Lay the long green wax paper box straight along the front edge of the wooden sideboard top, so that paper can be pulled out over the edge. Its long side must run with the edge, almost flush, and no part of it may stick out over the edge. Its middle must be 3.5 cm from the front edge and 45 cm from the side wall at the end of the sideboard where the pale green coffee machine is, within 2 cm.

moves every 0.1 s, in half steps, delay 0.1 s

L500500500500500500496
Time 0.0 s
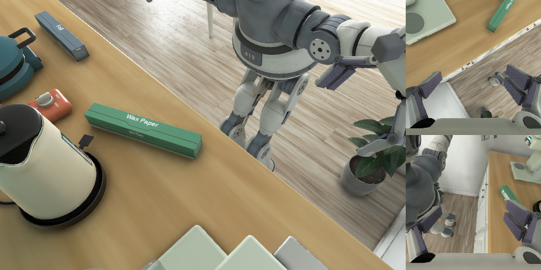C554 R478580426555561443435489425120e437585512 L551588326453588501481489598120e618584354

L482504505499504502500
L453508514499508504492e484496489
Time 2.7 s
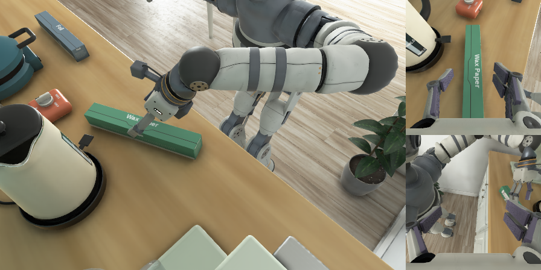C554 R478580426555561443435489425120e437585512 L460618355440576524538500593082e561579344

L481544507
L488528505
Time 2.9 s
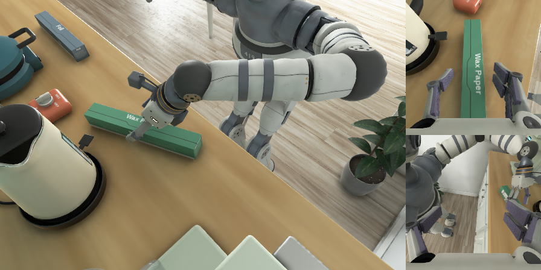C554 R478580426555561443435489425120e437585512 L457624356441576526539499592082e559581343

L495514503
hold
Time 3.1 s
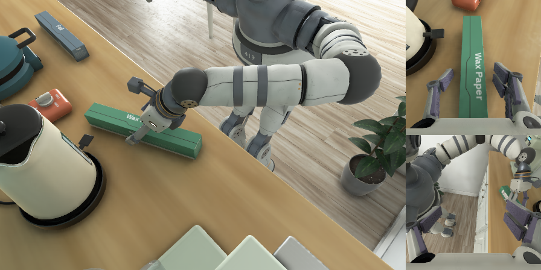C554 R478580426555561443435489425120e437585512 L456627356440576526539499592082e558583343

L500500500
hold
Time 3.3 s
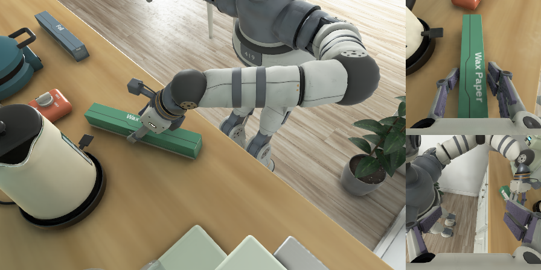C554 R478580426555561443435489425120e437585512 L456628357440576525539500592048e557583343

hold
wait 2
L517482492500502500500
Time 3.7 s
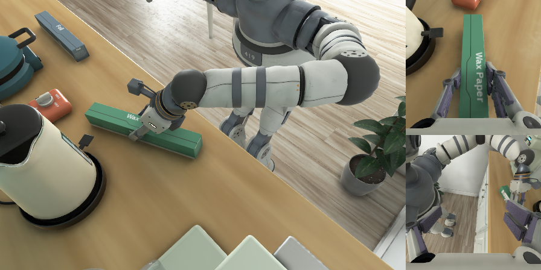C554 R478580426555561443435489425120e437585512 L456628357440576525539500592044e557583343

L538468481500506500500
L569462467500512500500
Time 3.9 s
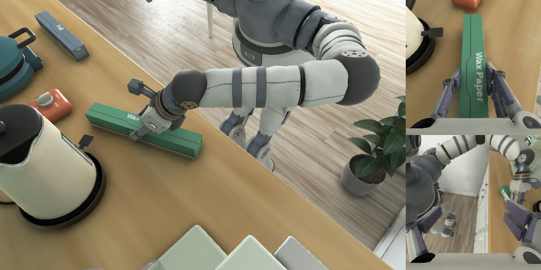C554 R478580426555561443435489425120e437585512 L456627356441576526539499592044e558583343

L595468457500518500500
L608476453500522500500
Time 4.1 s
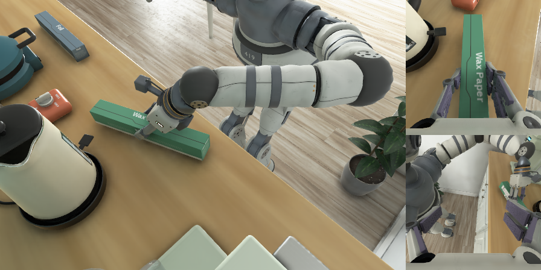C554 R478580426555561443435489425120e437585512 L463623353441576528542500591044e564583341

L613484450500522500500
L611492452501522498500e576522494
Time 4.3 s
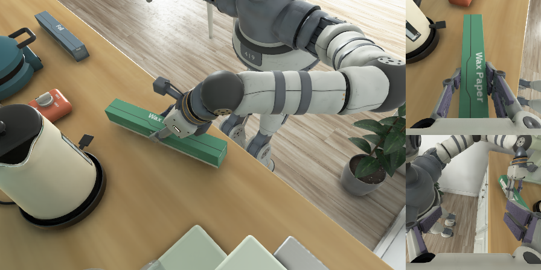C554 R478580426555561443435489425120e437585512 L474621348443576532549500587044e573585339

L613498450501522498500e573520499
L613500450501522498500
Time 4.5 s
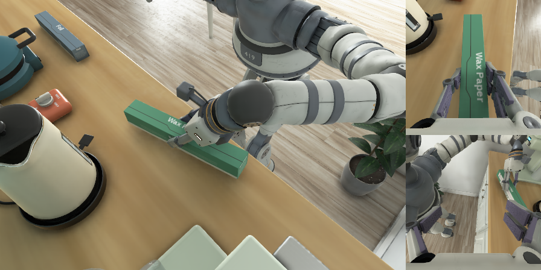C554 R478580426555561443435489425120e437585512 L485620343446576536555500583044e581588339

L611504450501522498500
L611508450500522500500
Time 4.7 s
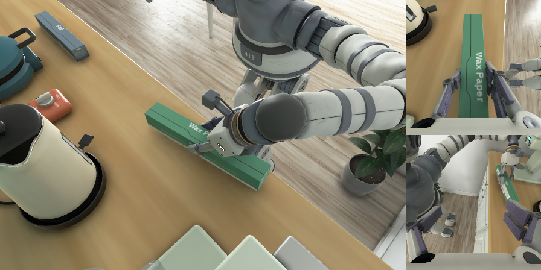C554 R478580426555561443435489425120e437585512 L499620337449576541563500578044e590591339

L608516453500520500500
L587524464499516498500
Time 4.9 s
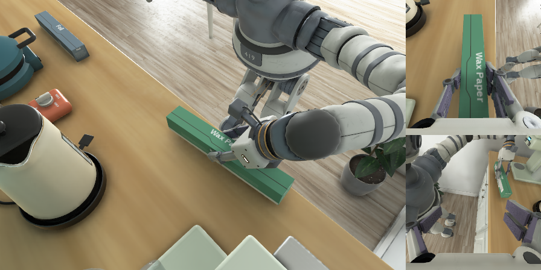C554 R478580426555561443435489425120e437585512 L507620333451576543567501574044e593593339

L559526475499512498500
L531518486
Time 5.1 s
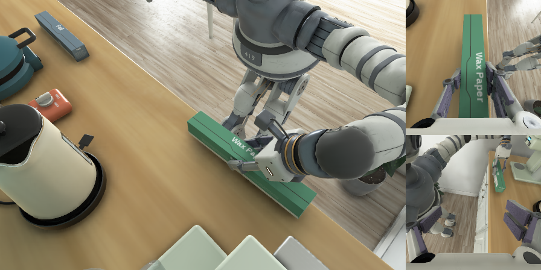C554 R478580426555561443435489425120e437585512 L517623329454576546571501570044e597595340

L512508495
hold
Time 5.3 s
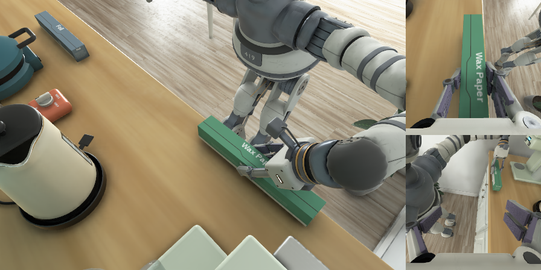C554 R478580426555561443435489425120e437585512 L520625327455576547573501568044e599597340

hold
hold
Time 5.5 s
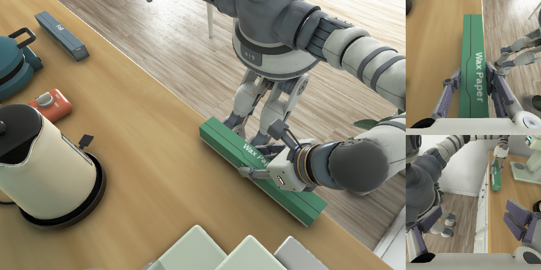C554 R478580426555561443435489425120e437585512 L521625327456576547573501568044e599597340

L500508500501502498500
L500514500
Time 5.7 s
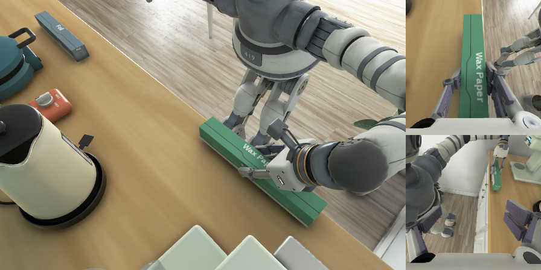C554 R478580426555561443435489425120e437585512 L521625327456576547573500568044e599597340

L500516500
L500510500502500501519
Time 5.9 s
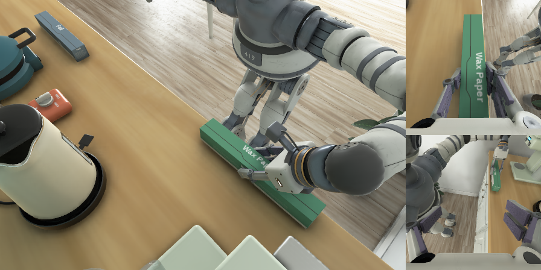C554 R478580426555561443435489425120e437585512 L521627327457577548574500567044e598597340

L502506501
L500502500
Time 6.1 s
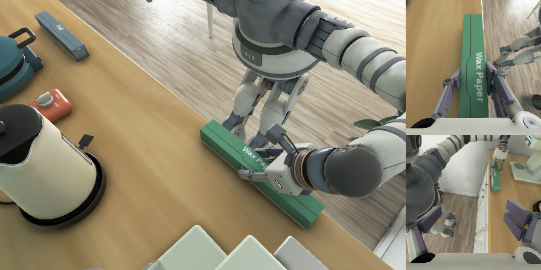C554 R478580426555561443435489425120e437585512 L521628327457576548574499567044e598597340

hold
hold
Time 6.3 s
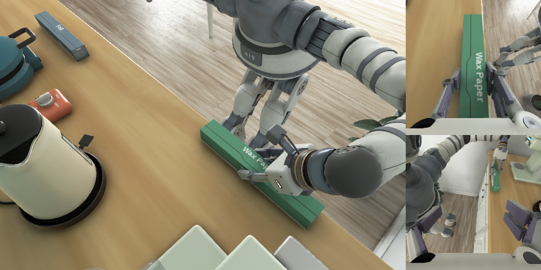C554 R478580426555561443435489425120e437585512 L521628327457576548574499567050e599598340

hold
L500496500500500500518
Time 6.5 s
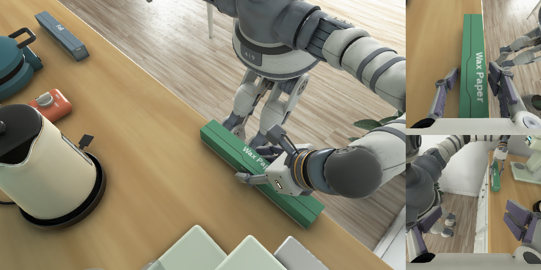C554 R478580426555561443435489425120e437585512 L521628327457576548574499567063e599598339

L501472502
L505444504
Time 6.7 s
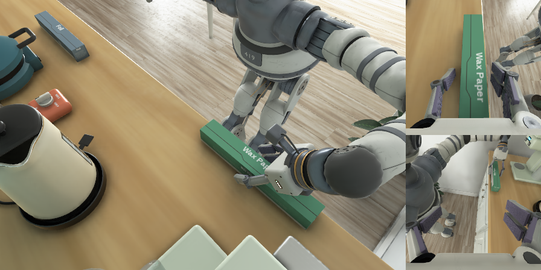C554 R478580426555561443435489425120e437585512 L521628327457576548574499567081e598597339

L510424509
L515420514
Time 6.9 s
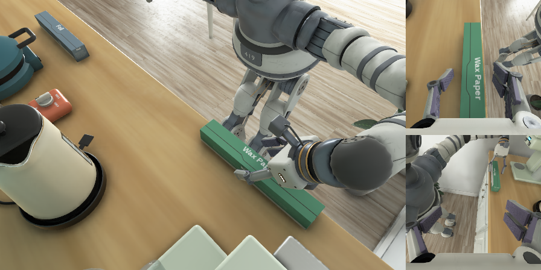C554 R478580426555561443435489425120e437585512 L521621328456576548574499568081e598596340

L521418522
L528424528
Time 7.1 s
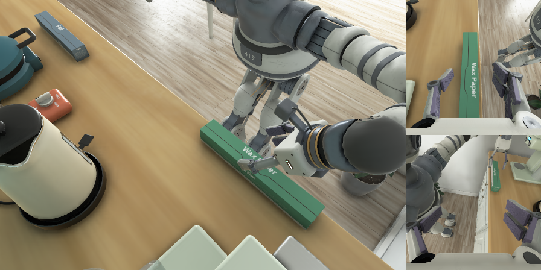C554 R478580426555561443435489425120e437585512 L523613329456576548574499568081e598593340

L535434532500500500500
L535448530
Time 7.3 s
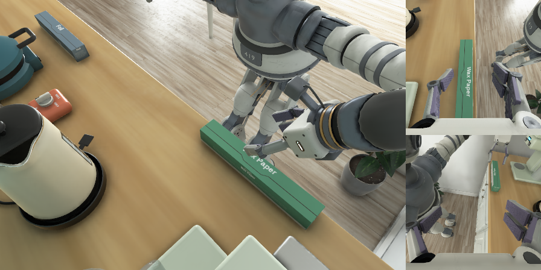C554 R478580426555561443435489425120e437585512 L526605332456576548574500568081e599591341

L521470520
L508490508
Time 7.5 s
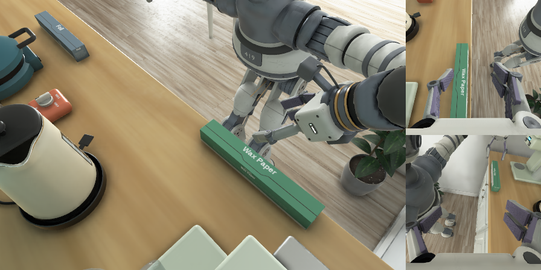C554 R478580426555561443435489425120e437585512 L530600335456576547573500568081e601590342

hold
hold
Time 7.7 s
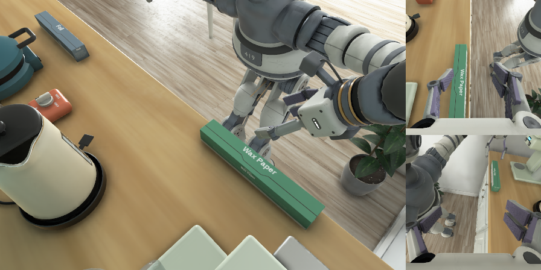C554 R478580426555561443435489425120e437585512 L530599336456576548573500568081e602590342

hold
hold
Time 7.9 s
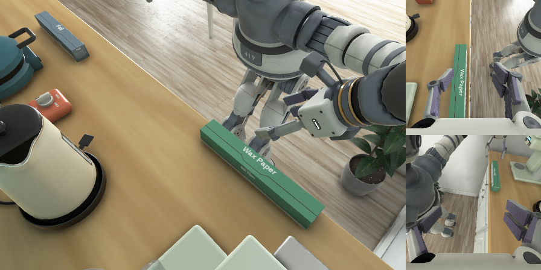C554 R478580426555561443435489425120e437585512 L530600336456576548573500568081e602590342

hold
hold
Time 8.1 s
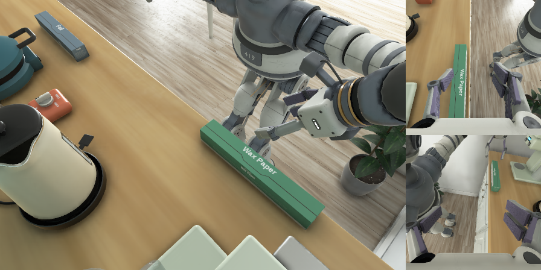C554 R478580426555561443435489425120e437585512 L530600336456576548574499568081e602590342

hold
hold
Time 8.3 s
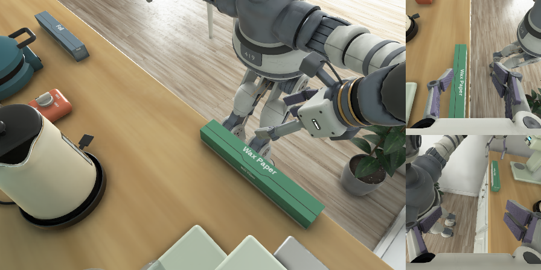C554 R478580426555561443435489425120e437585512 L530600336456576548574499568081e602590342

done
